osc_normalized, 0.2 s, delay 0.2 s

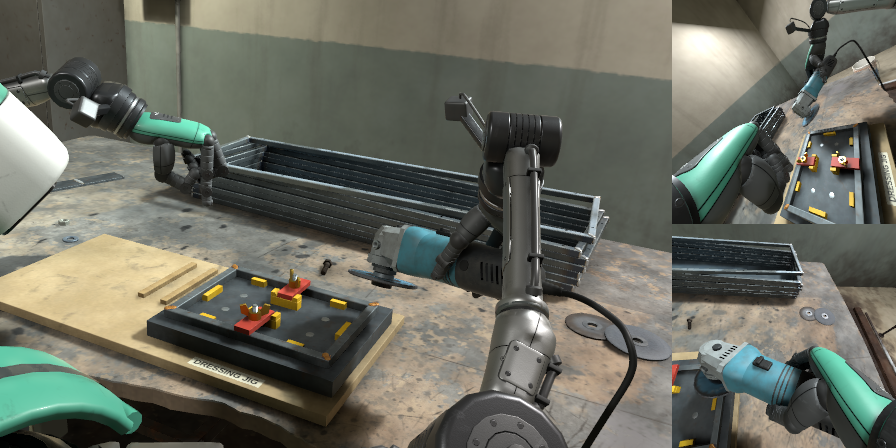R 681 -226 178, -15 46 -88, 92 -25 -29, 40, tips 19 19 124, 20 78 126, 4 71 126, -12 66 121, -27 86 110. L 583 112 215, 24 -24 -94, -69 64 -34, 0, tips 21 -44 80, 18 -45 124, 6 -44 74, -10 -40 66, -23 -38 60. Base. Camera 6 -509 500, 77 54 -35, 59 -80 7

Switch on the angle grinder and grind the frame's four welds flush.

[0.000, 0.000, 0.000, 0.003, 0.003, 0.002, 0.47, 0.000, 0.000, 0.000, 0.000, 0.000, 0.000, 0.000, 0.000, 0.000, 0.000, 0.000, 0.000, 0.000, 0.000, 0.000, 0.000, 0.000, 0.000, 0.000, 0.000, 0.000, 1.00, 0.000, 0.000, 0.000, 0.000, 0.000, 0.000, 0.000, 0.000, 0.000, 0.000, 0.000, 0.000, 0.000, 0.000, 0.000, 0.000, 0.000, 0.000]
